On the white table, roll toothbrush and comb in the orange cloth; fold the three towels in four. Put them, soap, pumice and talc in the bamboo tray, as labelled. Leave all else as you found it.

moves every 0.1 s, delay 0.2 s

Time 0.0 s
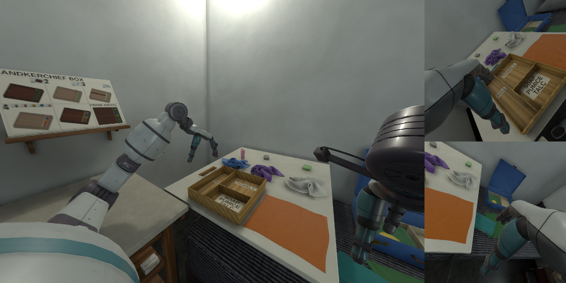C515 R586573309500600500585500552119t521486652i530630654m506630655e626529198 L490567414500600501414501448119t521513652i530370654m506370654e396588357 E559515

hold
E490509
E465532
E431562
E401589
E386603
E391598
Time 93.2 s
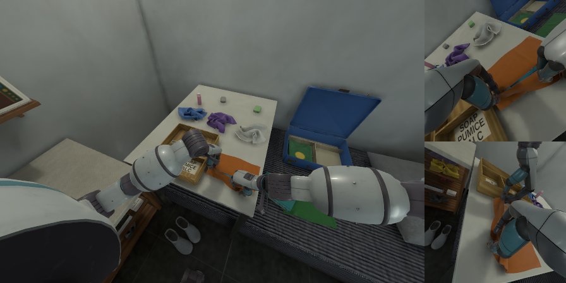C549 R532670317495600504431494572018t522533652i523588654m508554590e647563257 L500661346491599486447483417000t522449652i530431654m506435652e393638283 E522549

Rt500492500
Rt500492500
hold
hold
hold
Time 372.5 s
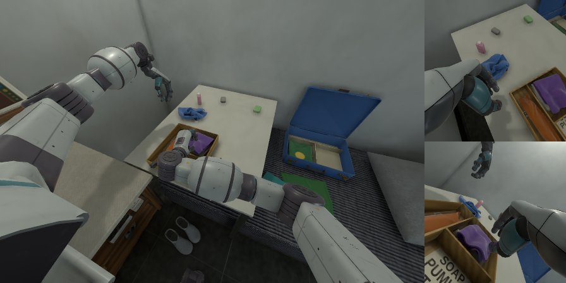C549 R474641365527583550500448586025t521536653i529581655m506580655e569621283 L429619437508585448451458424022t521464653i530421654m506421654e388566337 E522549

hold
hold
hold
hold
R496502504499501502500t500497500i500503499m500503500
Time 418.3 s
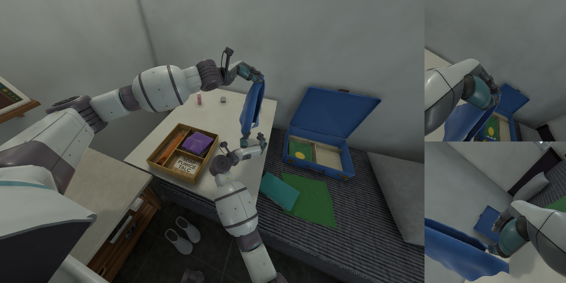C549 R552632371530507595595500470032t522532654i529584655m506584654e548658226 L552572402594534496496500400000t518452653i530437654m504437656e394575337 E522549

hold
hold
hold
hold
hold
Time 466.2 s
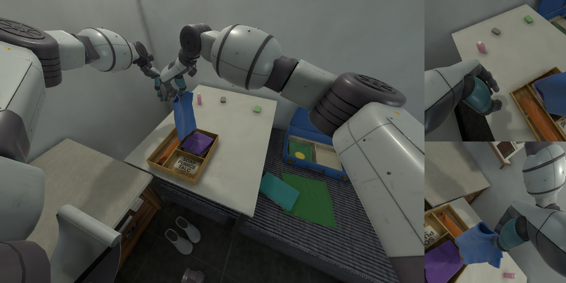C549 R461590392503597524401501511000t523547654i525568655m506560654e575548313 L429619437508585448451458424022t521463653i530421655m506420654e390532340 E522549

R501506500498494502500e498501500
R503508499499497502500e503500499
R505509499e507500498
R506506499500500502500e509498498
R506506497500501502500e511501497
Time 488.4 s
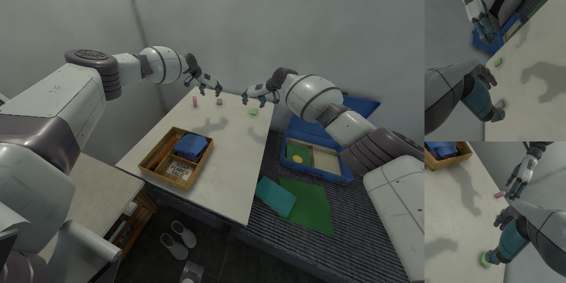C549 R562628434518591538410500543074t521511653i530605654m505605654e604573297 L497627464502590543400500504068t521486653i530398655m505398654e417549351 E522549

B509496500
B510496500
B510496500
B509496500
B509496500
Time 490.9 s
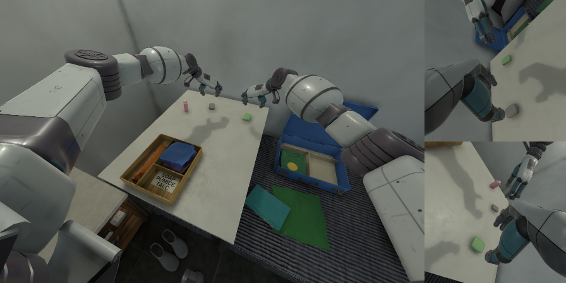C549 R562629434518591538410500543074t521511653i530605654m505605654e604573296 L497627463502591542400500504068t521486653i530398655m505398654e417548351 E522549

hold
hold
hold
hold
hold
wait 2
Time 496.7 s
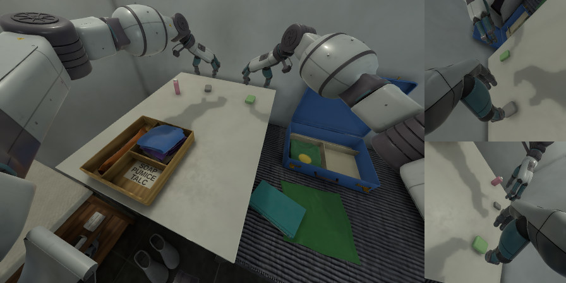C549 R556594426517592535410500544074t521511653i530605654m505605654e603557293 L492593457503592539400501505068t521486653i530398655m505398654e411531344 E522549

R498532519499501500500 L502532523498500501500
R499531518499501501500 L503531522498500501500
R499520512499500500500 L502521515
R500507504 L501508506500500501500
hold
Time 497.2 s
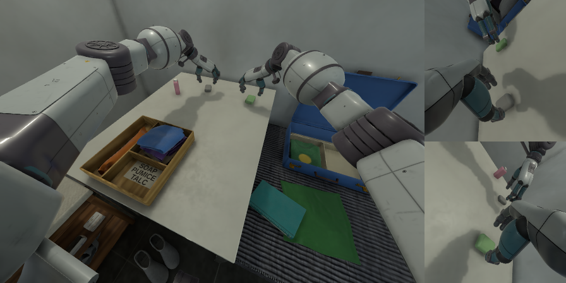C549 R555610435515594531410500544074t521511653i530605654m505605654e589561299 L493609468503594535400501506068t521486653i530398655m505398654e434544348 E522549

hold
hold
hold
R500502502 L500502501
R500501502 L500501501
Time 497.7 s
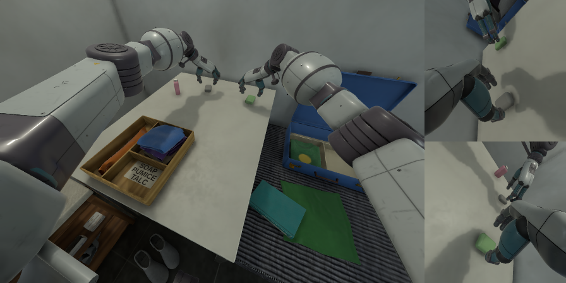C549 R555610435516593532410500544074t521511653i530605654m505605654e589561300 L493608469502593535400500506068t521486653i530398655m505398654e436544349 E522549

hold
hold
hold
R501505502 L500505501501500500500
R502510503 L500510502503500500500
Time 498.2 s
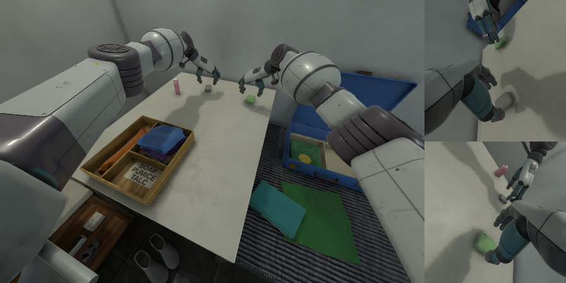C549 R555610436516593532410500544074t521511653i530605654m505605654e588561300 L493608469502593536400500506068t521486653i530398655m505398654e436544349 E522549

R502513504 L500514503503500500500
R502513505 L500513504503500500500
R501512505 L502512504503500499500
R502512504 L501512503503499499500
R502512504 L500513503503499500500
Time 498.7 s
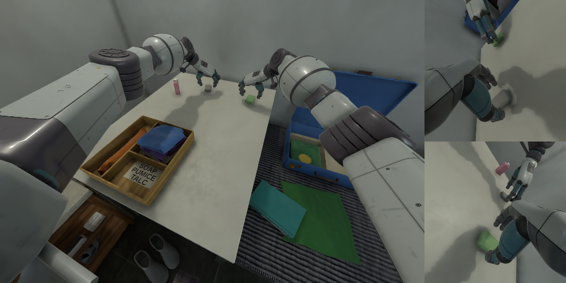C549 R556615438516593532410500544074t521511653i530605654m505605654e585562301 L493614470502592540400500506068t521486653i530398655m505398654e435547349 E522549

R502513505 L500512503503500500500
R502512505 L501512503503500500500
R502511504 L501512503503500500500
R502507502 L500508502
hold
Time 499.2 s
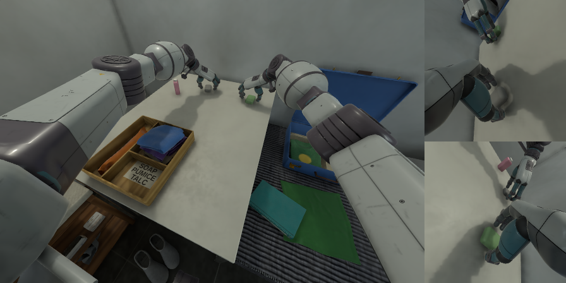C549 R557622440516593532410500544074t521511653i530605654m505605654e576562304 L494621472502589545400500505068t521486653i530398655m505398654e435552348 E522549

hold
hold
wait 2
R499500500
R499499499
hold
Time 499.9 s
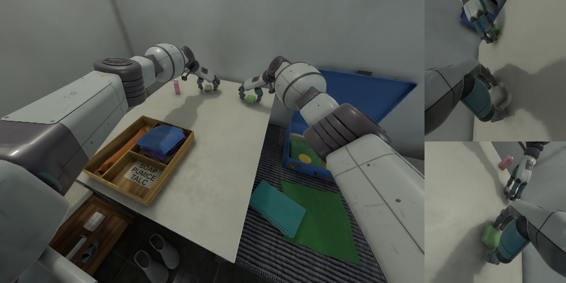C549 R557623440516593532410500544074t521511653i530605654m505605654e576562304 L494621473503589545400500505068t521486653i530398654m505398654e435552349 E522549

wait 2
Rt500503500i500498500m500498500 Lt500496500i500502500m500502500
Rt500506500i500494500m500495500 Lt500493500i500505500m500505500
hold
Rt500504500i500495500m500495500 Lt500495500i500505500m500505500
Rt500504500i500495500m500495500 Lt500497500i500505500m500505500
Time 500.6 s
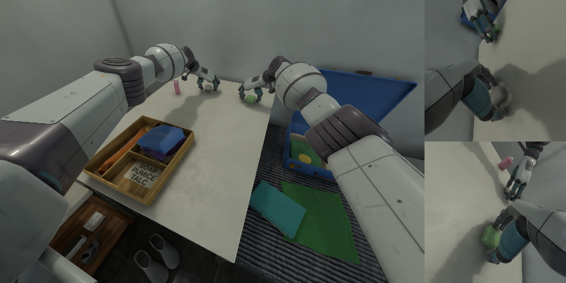C549 R557622440516593532410500544069t521513653i530603654m506603654e577562304 L494621473503589545400500505063t521483653i529399654m505400654e435552349 E522549

Ri500495500m500495500 Lt500497500i500505500m500505500
Rt500504500i500495500m500495500 Lt500497500i501505500m500505500
Rt500504500i500495500m500495500 Lt500496500i501505500m500505500
Rt500504500i500495500m500495500 Lt500496500i501505500m500505500
Rt500504500i500495500m500495500 Lt500496500i500505500m500505500
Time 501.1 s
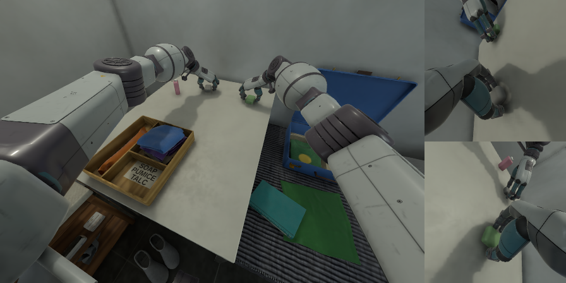C549 R557622440516593532410500544055t521519653i530595654m506595654e577562304 L494621473503589545400500505051t521477653i529404655m505408654e435552349 E522549

Rt500504500i500496500m500495500 Lt500501500i500505500m500501500
Rt500501500i500499500m500499500 Li500505500
Rt500508499i500496499m500499499 Li500505500m500499500
Rt501515497i500492498m500497498 Li500506500
Rt501520496i500489498m500494498 Li500506500
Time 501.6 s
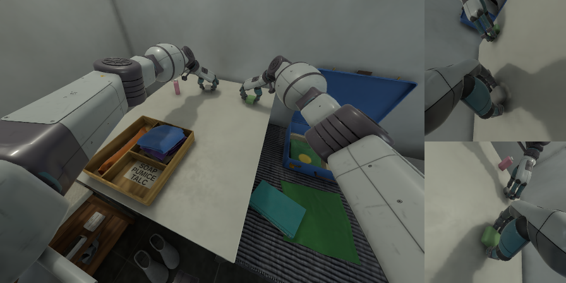C549 R557622440516593532410500544047t521522654i530590655m506590655e577562304 L494621473503589545400500505044t521476653i530411655m505411655e435552349 E522549

Li500503500
Rt501519497i500487498m500492499 Lt500492499i500505499m500503499
Lt501484497i500509497m501505498
Lt502479496i500512497m501507498
Li500513497
Lm500506499
hold
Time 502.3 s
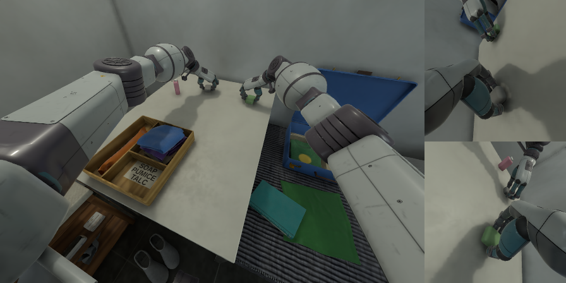C549 R557622440516593532410500544045t521524653i530589655m505589655e577562304 L494621473503589545400500505040t521473653i529414655m506413654e435552349 E522549

hold
R500496500 L500496499
R499491499 L499492499
R499487498e511495498 L499488498t501484497i500511497
R500487498e510494498 L499487497t501487498i500509498m500504499
R500487498e508495499 L499486497
R499488499500500501500e505496499 L499488498
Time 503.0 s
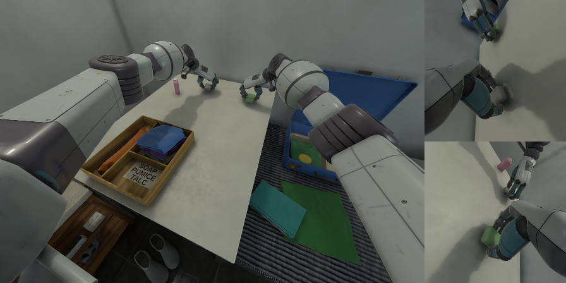C549 R557619440516593532410500544045t521524653i530589655m505589655e579561303 L493618472502589545400500505040t521474653i530414655m506413654e432550348 E522549

R500493499 L499493499
hold
hold
hold
R499499500
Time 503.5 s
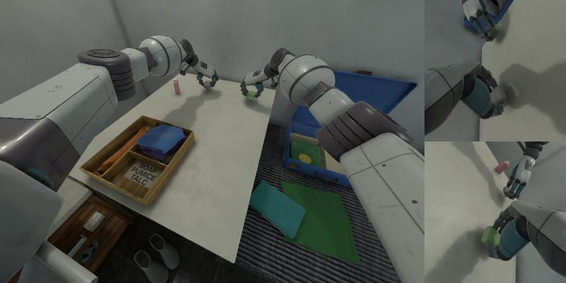C549 R557615439516593532410500544045t521524653i530589655m505589655e582560302 L493613471502589545400500505040t521474653i530414655m506413654e429547348 E522549

hold
L500499499
R500499500 L499498499
L499498499
hold
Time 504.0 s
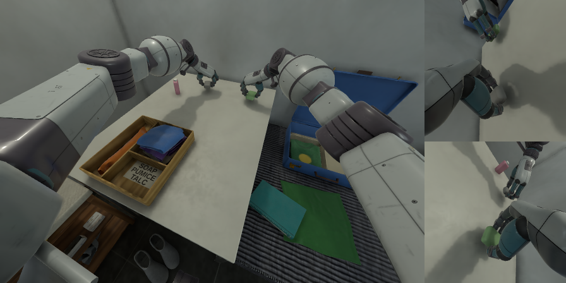C549 R557615439516593532410500544045t521524653i530589655m505589655e582560302 L493613471502589545400500505040t521474653i530414655m506413654e429547348 E522549

hold
R498498498 L500498499
R492493487 L496494492500501500500
R485488475500499500500 L492488484500502500500
R480484465 L489483478500503500500t502485497i500510498e462484493
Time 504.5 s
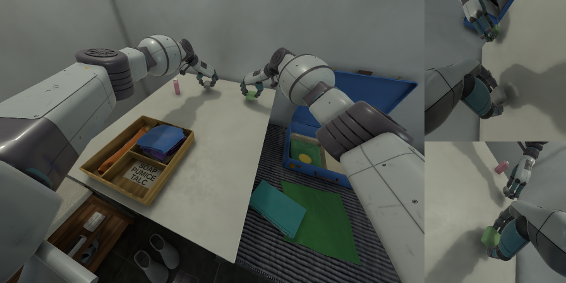C549 R556614438516593532410500545045t521524653i530589655m505589655e586561301 L493613470502589545400500505040t521474653i530414655m506413654e425545347 E522549

R476482462 L488482475500503499500t502483497i500511498m500505499e461484492
R475483461500498500500 L487483475500503499500t502482496i500512497m500505498e462484490
R475484461 L487485476499504500500t502481496i500513497m500506498
R475485461499498501500e525498485 L488485477499504500500
R476487461e522497486 L488486477499504500500
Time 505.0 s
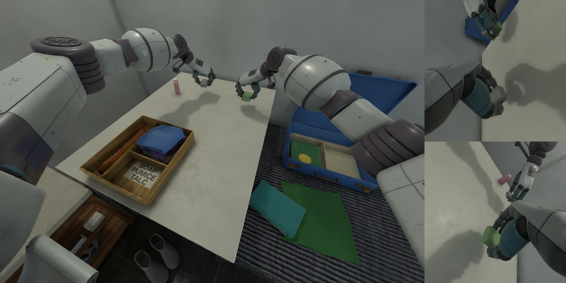C549 R546607422516593533410500543045t521524653i530589655m505589655e603564292 L488605460504589546400500509040t522474653i530414655m506413654e409539344 E522549

R475488461e518498488 L487487478499504499500
R473490461499499501500e515500489 L487488479499505499500
R473493461499498501500e513501490 L486490480499505500500
R473494461e511501491 L487492481499505500500
R473495460499499500500e510500492 L487493482499505500500
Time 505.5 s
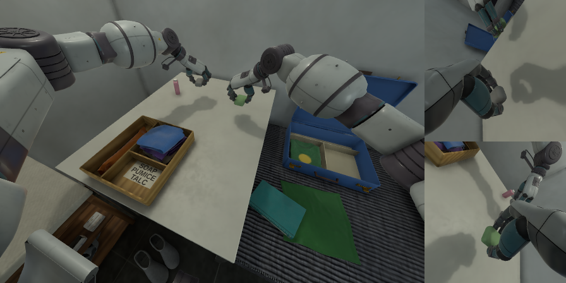C549 R531600399515593533409500541045t521524653i530589655m505589655e616564283 L481598447508589545402500518039t522474653i530414655m506413654e391533337 E522549

R472495460 L487493483500505500500
R472496460499499500500 L486493483500505500500
R472496460 L486493482499504500500t501484497i500511498m500505499
R472497461500499500500 L487493482499504500500t501486498i500510498m500504499
R472496461e501500499 L487493482499505500500t501487498i500509498
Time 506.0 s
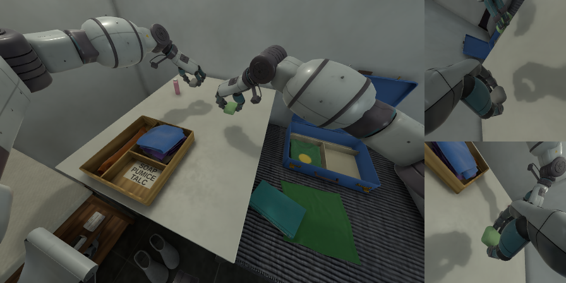C549 R517597378514593533408500540045t521524653i530589655m505589655e619565280 L474594437512589544404500526039t522474653i530414655m506413654e381532331 E522549

R472497461499499500500e499499501 L486494483499505500500
R471497462e497500503 L486495483500505499500t501485497i499510497
R469498463e494503505 L486496483500505500500t501487498i499509498
R469498463e491503507 L485496483499505500500
R468499463499499500500e488502509 L485495483499505500500t501486497i500510498
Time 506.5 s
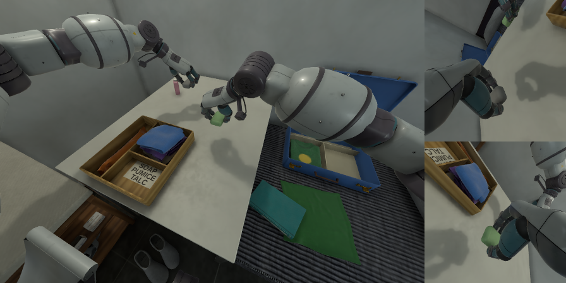C549 R504596359514593534408500539045t521524653i530589655m505589655e619565280 L467591429516589543406500534040t522474653i530414655m506413654e374532326 E522549

R468500463 L484497483499505500500t501484497i500511498
R468500464 L485497483500506500500t501486497i500510498
R467499464 L485498483500506500500t501484497i500511498
R467500465500500500500 L485498484499505500500t501486498i500510498
R467500465e476502515 L484498484499505500500t501484497i500511497m500505498
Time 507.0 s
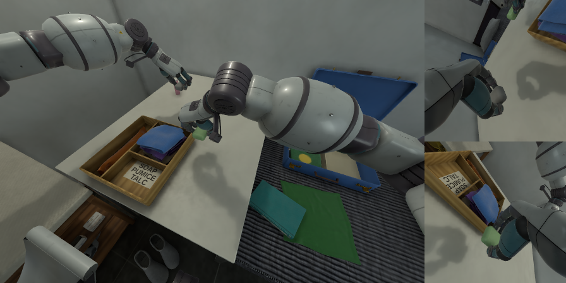C549 R486595338514593533408500538045t521524653i530589655m505589655e610568286 L459589418520589541410500544040t522474653i530414655m506413654e364533318 E522549

R468501467e476502515 L484498484500505500500t501486498i500510498m500504499
R469501470e473502515 L485498485500505500500t501487498i500509498
R469503474e471504515 L487499485499505500500
R470504478e471504514 L487498487499504500500t501486497i500510498
R472506482 L488499488499504500500i500509498
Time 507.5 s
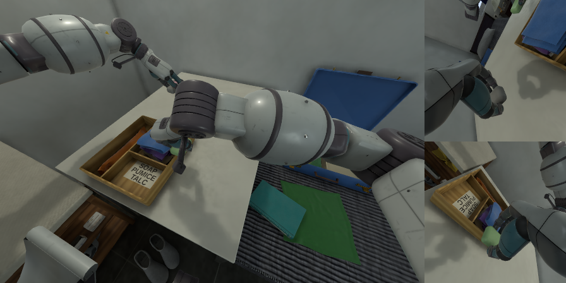C549 R471595322514593533408500538045t521524653i530589655m505589655e599569293 L452588411523589540414500551040t522474653i530414655m506413654e359534313 E522549

R473506486 L488499489500504500500
R474508489 L489500489500503500500
R474508493 L490500490500503500500
R474509494 L490500490500503500500
R474510495t502519496i499488497m501493497e476497509 L491500490499503501500
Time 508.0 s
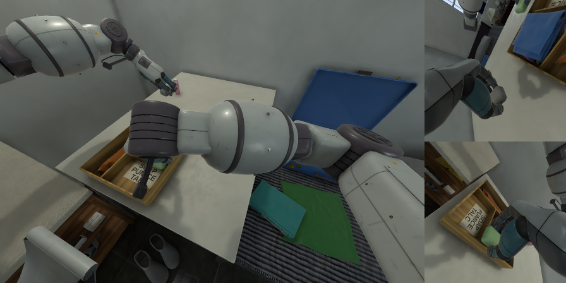C549 R454599312514593533408500538045t521524653i530589655m505589655e581572299 L445588404526589538418500557040t522474653i530414655m506413654e354535307 E522549

R475509494e479484511 L490500490499503501500
R475509495e479482511 L490499491500503500500
R481506496 L493500493500503500500
R491503498 L497500496
hold
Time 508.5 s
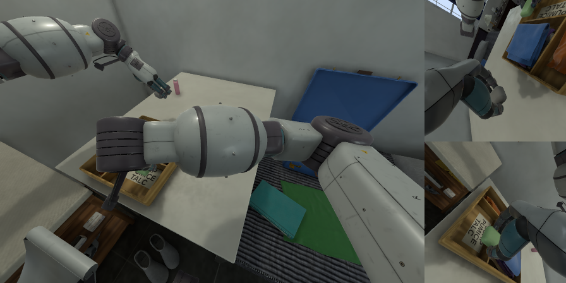C549 R441604309514593533408500538045t522524653i529589654m506589654e569568304 L440587398528589536421500562040t522474653i530414655m506413654e351535303 E522549

hold
hold
hold
hold
R501501500 L499501500
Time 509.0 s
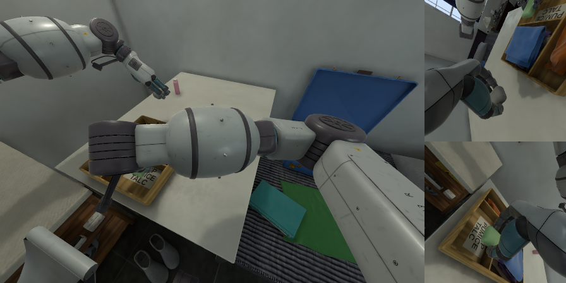C549 R440604309514593533408500538045t522524653i529589654m506589654e569568304 L440587398528589535422500562040t522474653i530414655m506413654e351535303 E522549

hold
L500500500
hold
hold
R500507500
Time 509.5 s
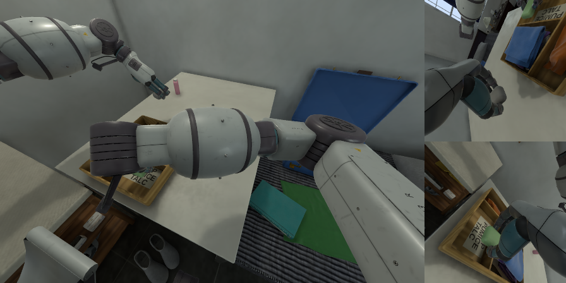C549 R440604309514593533408500538045t522524653i529589654m506589654e569568304 L439588398528589535422500562040t522474653i530414655m506413654e351535303 E522549

R500514500
R501517500
R501516500
R500515500
R500514500
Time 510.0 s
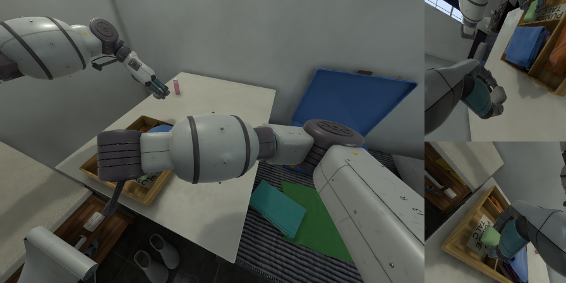C549 R440610309514593533408500538045t522524653i529589654m506589654e570571303 L439588398528589535422500562040t522474653i530414655m506413654e351535303 E522549

R500512500
R500510500
R500508500
R500507500e500514495
R500507500e500520493
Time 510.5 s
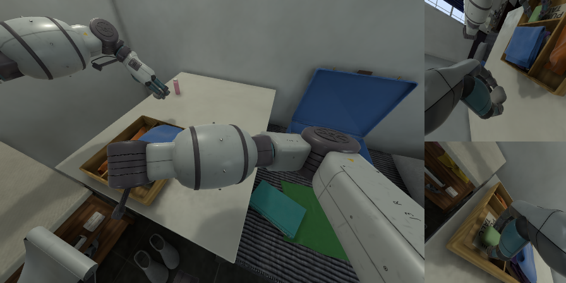C549 R440617309514593533408500538045t522524653i529589654m506589654e570576301 L439588398528589535422500562040t522474653i530414655m506413654e351535303 E522549

R500506500e499518493
R500504500e500511495
hold
hold
hold
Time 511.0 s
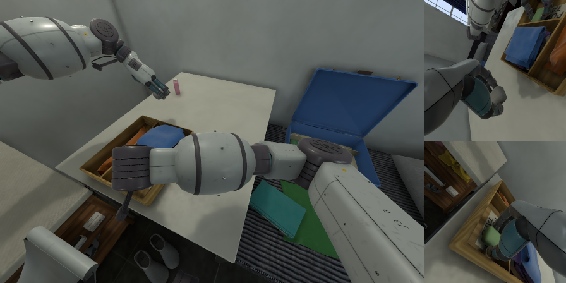C549 R440620309513593533408500538045t522524653i529589654m506589654e570583299 L439588398528589535422500562040t522474653i530414655m506413654e351535303 E522549

hold
R500501500
R500502500
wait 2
Rt500510499i500494499m500497500
Rt501500500i500499500m500499500
Rt500499500i500501500m500501500
hold
R501501500t500499500i500501500m500501500
Ri500501500m500501500
Rt500496500i500504500m500505500
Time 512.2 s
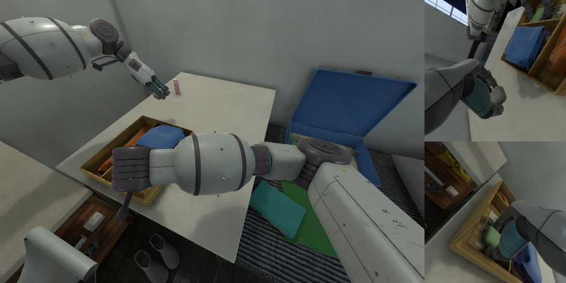C549 R440620309514593533408500538048t522522653i529590654m506590654e570584299 L439588398528589535422500562040t522474653i530414655m506413654e351535303 E522549

Ri500504500m500504500
Rt500498500i500504500
Rt500501500m500501500
hold
Rm500501500
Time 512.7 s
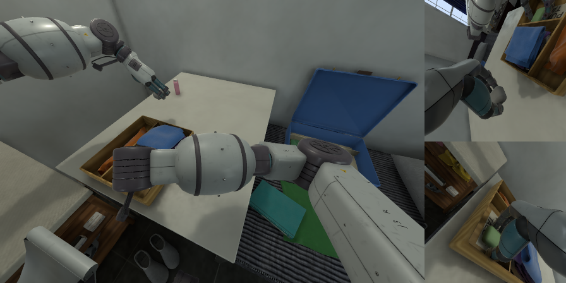C549 R440620309514593533408500538056t521518653i529595655m506595654e570584298 L439588398528589535422500562040t522474653i530414655m506413654e351535303 E522549

R500499500 Lt500487498
hold
R500499500
hold
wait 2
R500493500
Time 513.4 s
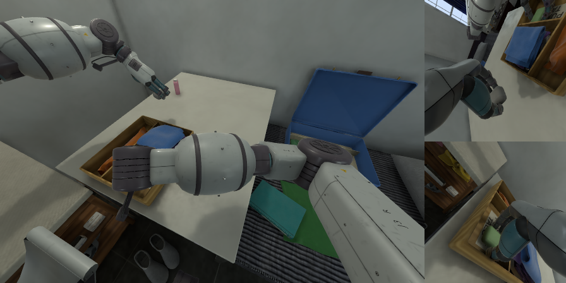C549 R440620309514593533408500538056t522520653i530596655m506596654e570584298 L439588398528589535422500562040t521474653i530414655m506413654e351535303 E522549

R499487500
R499484499
R499485499
R499484499
R500482499
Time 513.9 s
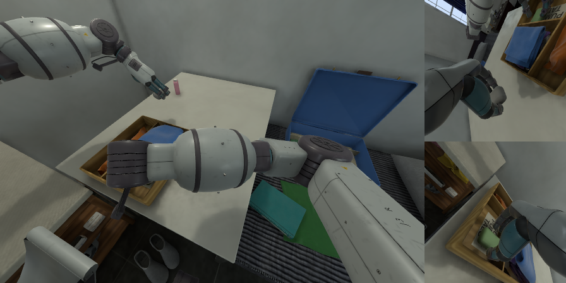C549 R440614309514593533408500538056t522520653i530596655m506596654e569581300 L439588398528589535422500562040t521474653i530414655m506413654e351535303 E522549

R501478498e498485506
R501476497e500472510
R502474498e502460512
R502475498e503457511
R501484498e501473506
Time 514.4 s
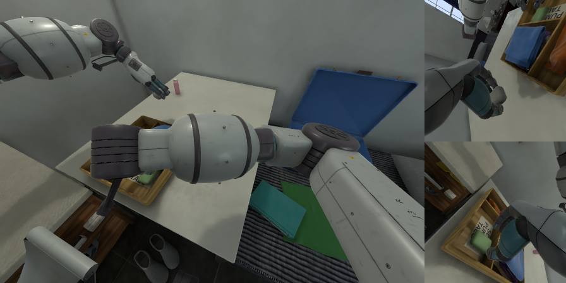C549 R441602308514593533408500538056t522520653i529596655m506596654e569569304 L439588398528589535422500562040t521474653i530414655m506413654e351535303 E522549

Re500490502
hold
hold
hold
R517497500 L498500496500502500500
R533494499499501501500 L495499491500504500500
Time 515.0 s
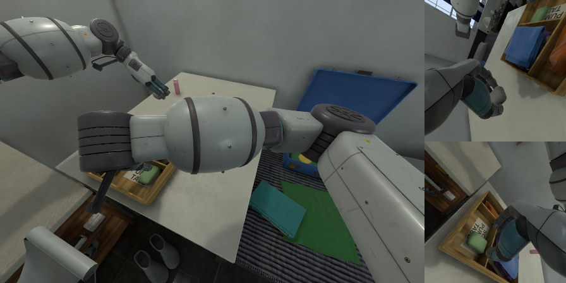C549 R441598308514593533408500538056t522520653i529596655m506596654e569562305 L439588398528589535422500562040t521474653i530414655m506413654e351535303 E522549

R541492498498501501500 L495499488500505500500
R540492497498501501500e540496487 L496499488500506500500
R539493498498502500500e540495486 L495500488500507500500
R538494499498502500500e540496484 L494500487500507500500
R538494499498502501500e539497481 L493500483499508500500t502487498i499509498
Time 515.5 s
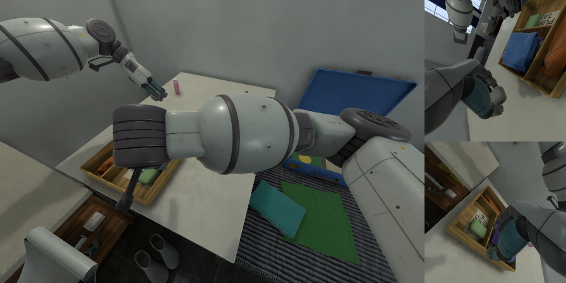C549 R458595307513594531408499539056t522520653i529596655m506596654e589561299 L437587393531589533427500569040t521474653i530414655m506413654e348536301 E522549

R537494498498501501500 L492500479499509500500
R536494497498501501500 L490500475500511500500t502486497m501505498
R536495498498502501500 L489500471500513500500t501484497i500511497
R535496498498502502500 L487500468499515500500t501482496i500512497m500506498
R534496498498502502500 L487500465499516500500t501481496i500513497
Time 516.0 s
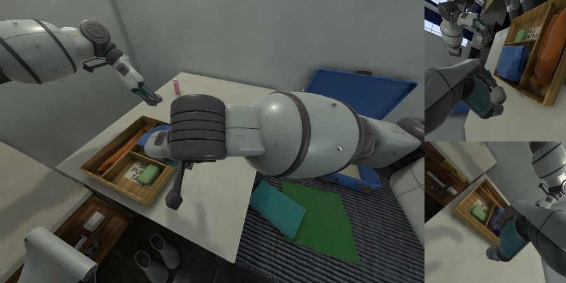C549 R476592306511595528409498542056t522520653i529596655m506596654e606561290 L434588383536589529438500579040t522474653i529414655m506413654e346536296 E522549

R534496497498502502500 L487500464499516500500
R533496498499502502500e533495471 L487500463499516500500
R531496498499501502500e532495470 L488500463499516500500
R528496498499501502500 L489501463499516501500
R524497498 L490503463499516501500
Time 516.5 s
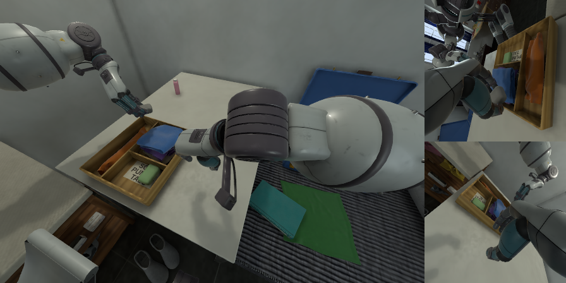C549 R494590305508596525411496545056t522520653i529596655m506596654e626561275 L427588364543589518462500593039t522474653i530414655m506413654e341538288 E522549

R520498499498501501500 L492504463499516500500
R516498500498501501500 L493505463499515500500
R513498500499501501500 L494505463499515500500
R511499499499501501500 L495506462499515501500
R511499499499501501500 L496507463499515501500
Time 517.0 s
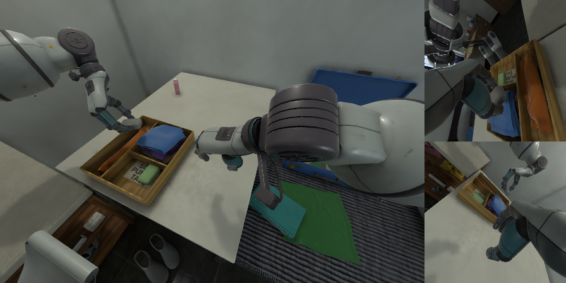C549 R506589304506597523411494546056t522520653i529596655m506596654e637560263 L422589344546589505490499599039t522474653i530414655m506413654e336538279 E522549

R509499499e505500492 L497508466499513500500e495506487
R508499499499500501500e506497491 L498509470499511500500
R507499499 L498512475500509500500
R506498500 L499514478500508500500
R505500499 L500516482499505500500
